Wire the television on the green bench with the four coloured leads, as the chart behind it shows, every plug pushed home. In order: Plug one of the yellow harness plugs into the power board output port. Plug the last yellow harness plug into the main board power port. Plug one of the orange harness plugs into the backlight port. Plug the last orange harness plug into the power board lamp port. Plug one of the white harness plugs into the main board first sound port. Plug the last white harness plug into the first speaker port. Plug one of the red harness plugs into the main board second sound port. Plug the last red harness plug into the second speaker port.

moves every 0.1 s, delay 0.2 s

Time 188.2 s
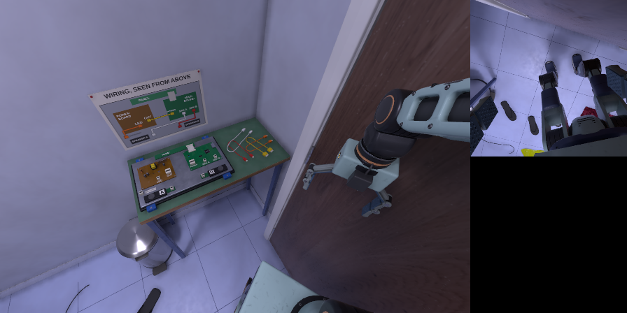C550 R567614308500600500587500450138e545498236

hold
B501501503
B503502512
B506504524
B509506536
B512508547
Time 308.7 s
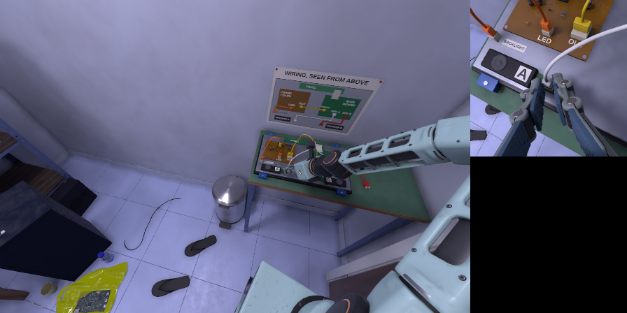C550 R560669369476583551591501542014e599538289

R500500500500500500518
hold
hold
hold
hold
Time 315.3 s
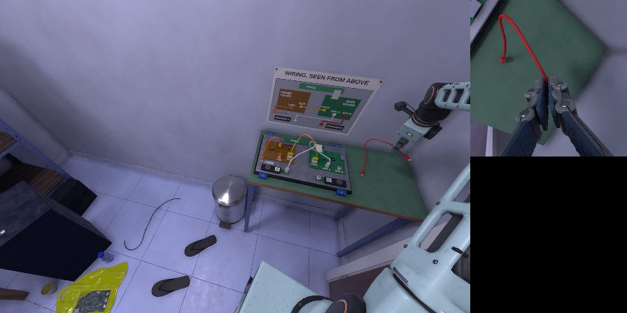C550 R660634374531593521570463560003e596536290

R514467504500485487500
R511473503500488489500
R508479503500491491500
R506487501500494494500
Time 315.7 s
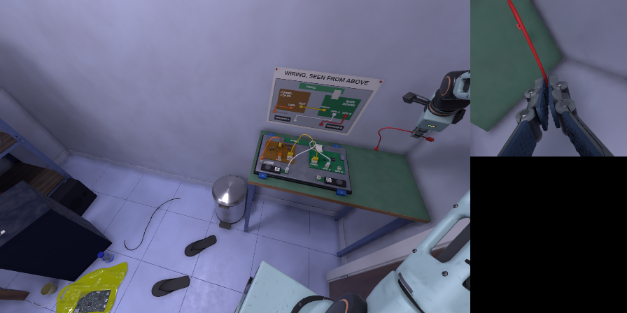C550 R667617376543584532543450575003e592527284

R504492501500497496500
hold
hold
R500500500500500500500
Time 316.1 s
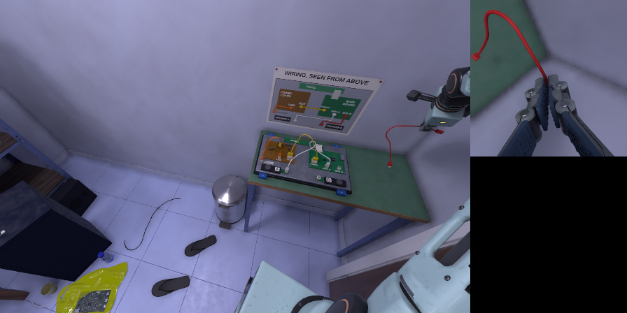C550 R669612376547581535532447578003e591525282

hold
hold
hold
hold
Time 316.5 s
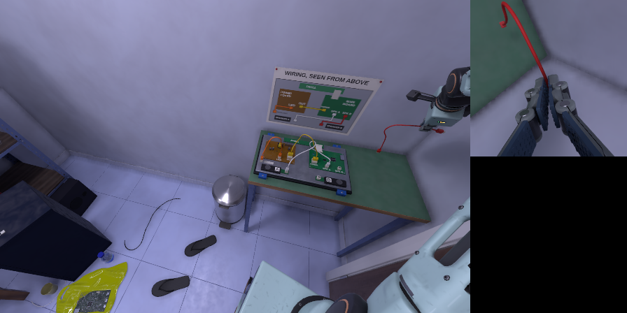C550 R669612376548580535532447578003e590524282

hold
hold
hold
hold
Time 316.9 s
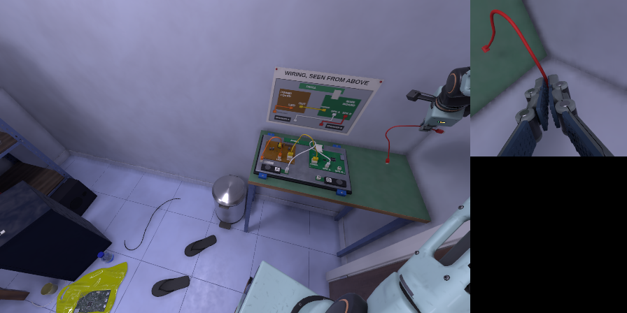C550 R669612376548581535532447578003e591524282

hold
hold
hold
hold
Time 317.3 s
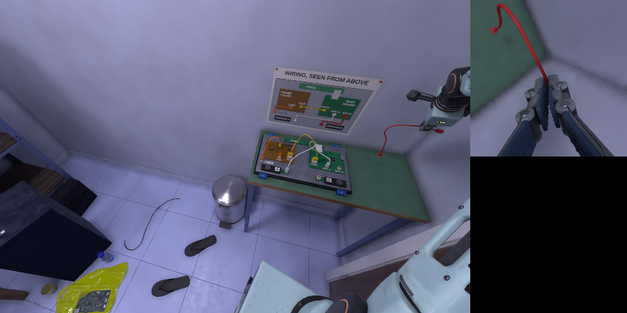C550 R669612376548581535532447578003e591524282

hold
hold
hold
hold
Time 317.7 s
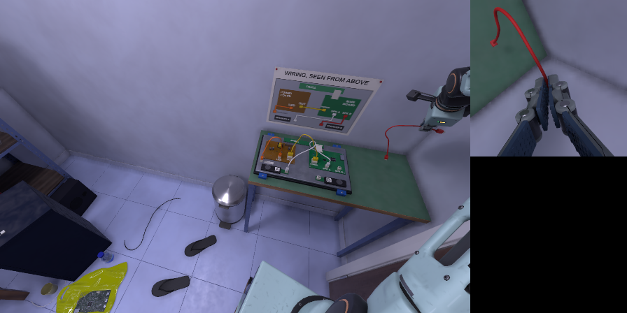C550 R669612376548581535532447578003e591524282

hold
hold
hold
hold
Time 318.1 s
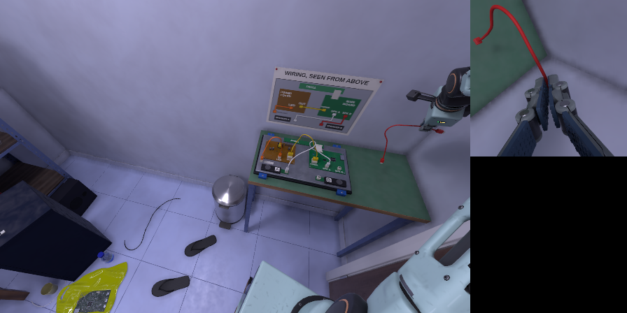C550 R669612376548581535532447578003e591524282

hold
hold
hold
hold
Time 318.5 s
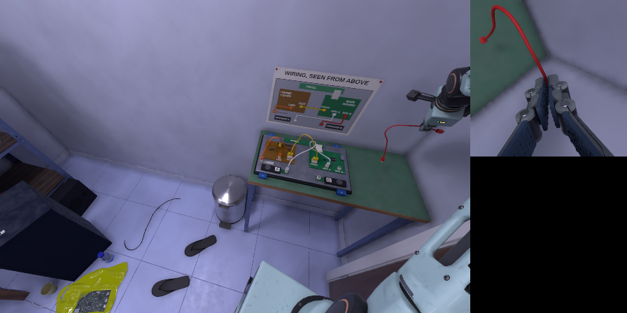C550 R669612376548581535532447578003e591524282

hold
hold
hold
hold
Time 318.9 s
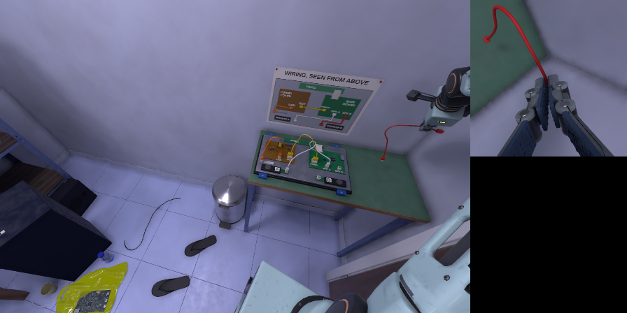C550 R669612376548581535532447578003e591524282

hold
hold
hold
hold
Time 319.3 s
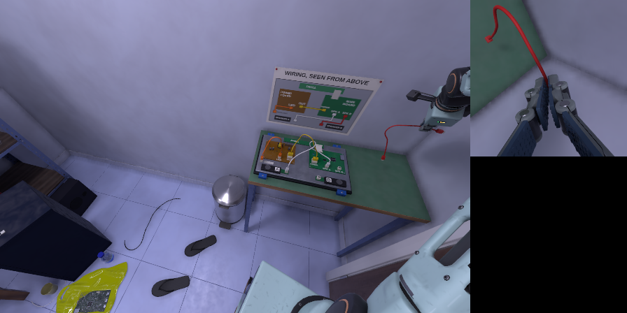C550 R669612376548581535532447578003e591524282

hold
hold
R500503498499499500500
R501506494498498500500
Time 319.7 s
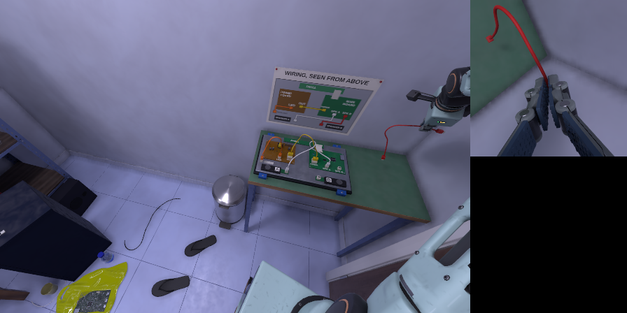C550 R669612376548581535532447578003e591524282

R501511489498497501500
R501516485497496502500
R502523479495495503500
R502529475494493503500
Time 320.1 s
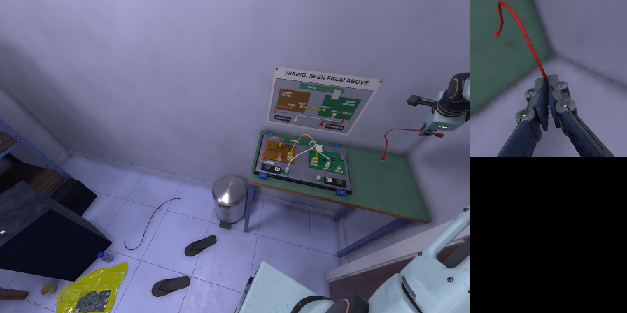C550 R669616373546582535530449581003e592524280

R501534476493492504500
R500536479491492504500
R497538487490492504500
R494540495489492505500
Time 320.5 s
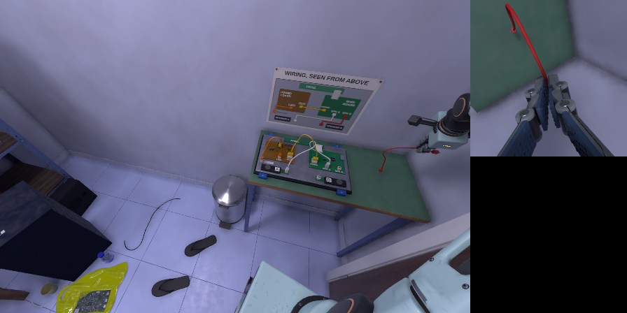C550 R670629363538587531523459588003e598527276

R491541505488493505500
R489543512488493505500
R488542516488494504500
R488540517489494504500
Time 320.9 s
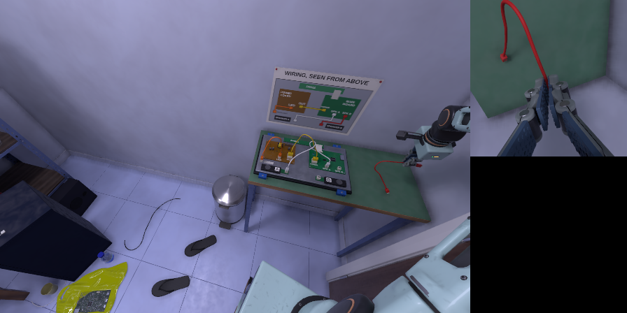C550 R667647362528594519515476596003e605537281

R489538516490495504500
R491535513492496503500
R493531510495496502500
R495526507497497502500
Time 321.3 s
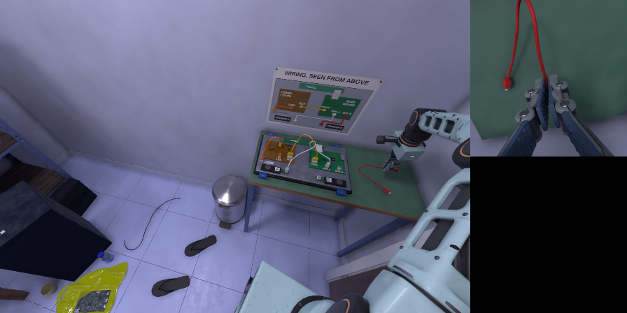C550 R661664369520598504507494600003e607557294

R496519504498499501500
R497515503
R498509501500500500500
R500506500
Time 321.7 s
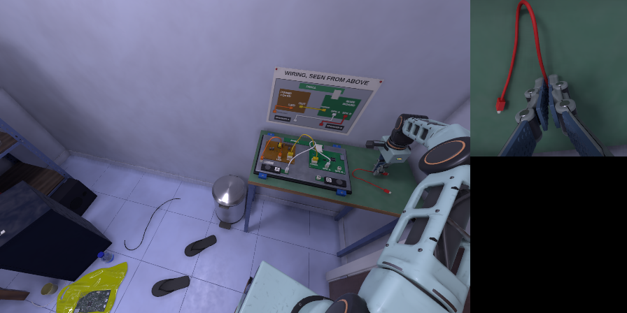C550 R659675371518598500504499600003e606570300

R500503500
hold
hold
R500499500499499500500
